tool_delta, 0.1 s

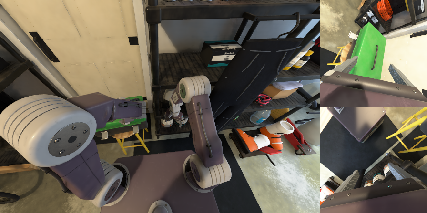R 104 745 417, 5 100 2, -91 4 42, 104. L -237 509 363, -58 68 46, -17 -65 74, 110. Head -6 52. Camera 1445, 0 79 62, 100 0 0

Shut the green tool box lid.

done
